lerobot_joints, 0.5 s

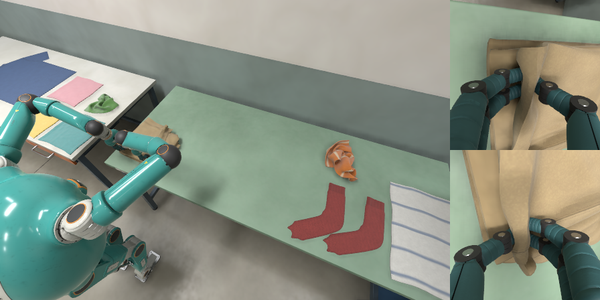R joints 114 55 -90 118 -108 74 -87, 494 -83 868, 35 0 -94, 94 -1 35, 3, tips 0 -13 144, 12 8 146, -12 6 146. L joints 115 55 -91 119 -108 74 94, 491 86 866, 34 0 -94, 94 1 34, 4, tips 0 14 144, 12 -7 145, -12 -7 145. Torso joints 411. Base. Camera 65 -735 1786, 54 24 -81, 40 -92 -1
{"right_j1.pos": 114.0, "right_j2.pos": 55.1, "right_j3.pos": -89.7, "right_j4.pos": 118.3, "right_j5.pos": -108.2, "right_j6.pos": 74.5, "right_j7.pos": -86.9, "right_grip.pos": 2, "right_thumb_x.pos": 0.0, "right_thumb_y.pos": -13.0, "right_thumb_z.pos": 144.4, "right_index_x.pos": 11.5, "right_index_y.pos": 7.5, "right_index_z.pos": 145.6, "right_middle_x.pos": -11.5, "right_middle_y.pos": 6.1, "right_middle_z.pos": 146.3, "left_j1.pos": 114.7, "left_j2.pos": 55.5, "left_j3.pos": -91.0, "left_j4.pos": 119.1, "left_j5.pos": -108.0, "left_j6.pos": 73.9, "left_j7.pos": 93.7, "left_grip.pos": 3, "left_thumb_x.pos": 0.0, "left_thumb_y.pos": 13.8, "left_thumb_z.pos": 144.0, "left_index_x.pos": 11.5, "left_index_y.pos": -6.6, "left_index_z.pos": 144.6, "left_middle_x.pos": -11.5, "left_middle_y.pos": -7.2, "left_middle_z.pos": 144.9, "t1.pos": 411.0, "forward.pos": 0.0, "left.pos": 0.0, "turn_left.pos": 0.0}

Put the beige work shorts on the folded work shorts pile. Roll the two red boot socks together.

{"right_j1.pos": 114.7, "right_j2.pos": 55.2, "right_j3.pos": -90.4, "right_j4.pos": 119.9, "right_j5.pos": -108.1, "right_j6.pos": 74.4, "right_j7.pos": -85.3, "right_grip.pos": 0, "right_thumb_x.pos": 0.0, "right_thumb_y.pos": 14.5, "right_thumb_z.pos": 128.8, "right_index_x.pos": 11.5, "right_index_y.pos": -13.7, "right_index_z.pos": 134.4, "right_middle_x.pos": -11.5, "right_middle_y.pos": -16.3, "right_middle_z.pos": 134.0, "left_j1.pos": 115.7, "left_j2.pos": 55.9, "left_j3.pos": -92.1, "left_j4.pos": 120.9, "left_j5.pos": -108.0, "left_j6.pos": 73.6, "left_j7.pos": 95.4, "left_grip.pos": 0, "left_thumb_x.pos": 0.0, "left_thumb_y.pos": -11.7, "left_thumb_z.pos": 129.7, "left_index_x.pos": 11.5, "left_index_y.pos": 12.7, "left_index_z.pos": 134.7, "left_middle_x.pos": -11.5, "left_middle_y.pos": 12.0, "left_middle_z.pos": 135.0, "t1.pos": 410.7, "forward.pos": 0.0, "left.pos": -0.2, "turn_left.pos": 0.0}
